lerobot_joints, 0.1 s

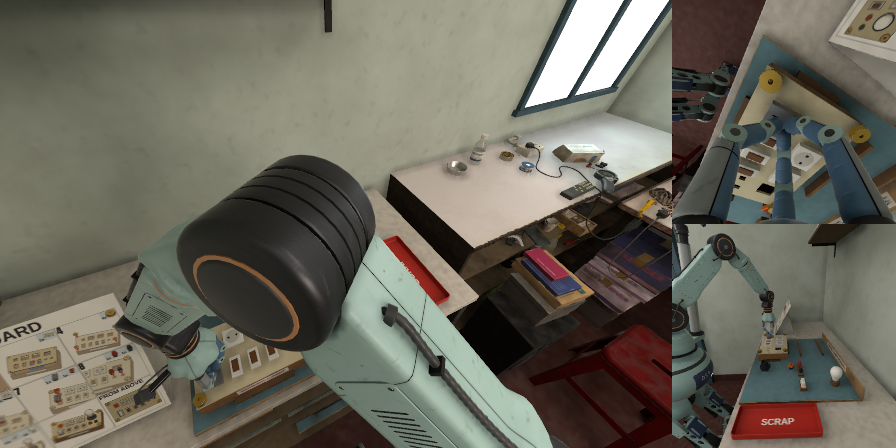R joints -47 32 103 -10 40 48, 325 366 101, 0 0 -100, 100 10 0, 3, tips 0 -10 146, 8 5 146, -8 4 146. Torso joints 260. Base. Camera 50 180 732, 67 -26 -70, -36 -93 0
{"j1.pos": -46.6, "j2.pos": 32.0, "j3.pos": 102.5, "j4.pos": -9.9, "j5.pos": 39.9, "j6.pos": 48.2, "grip.pos": 2, "thumb_x.pos": 0.0, "thumb_y.pos": -9.9, "thumb_z.pos": 145.7, "index_x.pos": 7.9, "index_y.pos": 4.5, "index_z.pos": 145.7, "middle_x.pos": -8.1, "middle_y.pos": 4.3, "middle_z.pos": 145.8, "t1.pos": 259.7, "forward.pos": 0.0, "left.pos": 0.0, "turn_left.pos": 0.0}

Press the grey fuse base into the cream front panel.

{"j1.pos": -46.5, "j2.pos": 32.7, "j3.pos": 102.6, "j4.pos": -10.1, "j5.pos": 39.0, "j6.pos": 48.4, "grip.pos": 3, "thumb_x.pos": 0.0, "thumb_y.pos": -10.5, "thumb_z.pos": 145.9, "index_x.pos": 8.6, "index_y.pos": 5.2, "index_z.pos": 146.1, "middle_x.pos": -8.8, "middle_y.pos": 4.9, "middle_z.pos": 146.3, "t1.pos": 259.7, "forward.pos": 0.0, "left.pos": -0.1, "turn_left.pos": 0.0}
